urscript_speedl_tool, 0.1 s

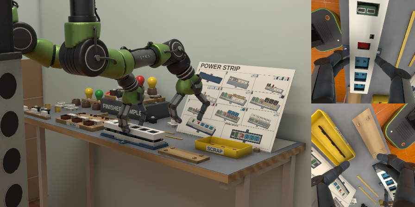R 110 332 1484, 0 100 0, -94 0 -35, 60, tips 0 -39 137, 12 38 139, -12 38 139. L -81 392 1630, -1 100 -1, 70 1 71, 51, tips 0 33 145, 12 -35 146, -12 -35 146. Base. Camera 444, 0 18 98, 100 0 0

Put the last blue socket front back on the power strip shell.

speedl(in_tool([0.000, 0.000, 0.000, 0.00, 0.00, 0.00]), a=5) # right
rq_move(135) # right
set_thumb([0.000, 0.000, 0.000]) # right
set_index([0.000, 0.000, 0.000]) # right
set_middle([0.000, 0.000, 0.000]) # right
speedl(in_tool([0.003, -0.008, 0.004, 0.01, 0.01, -0.04]), a=5) # left
rq_move(181) # left
set_thumb([0.000, 0.000, 0.000]) # left
set_index([0.000, 0.000, 0.000]) # left
set_middle([0.000, 0.000, 0.000]) # left
set_base([0.000, 0.000, 0.00])
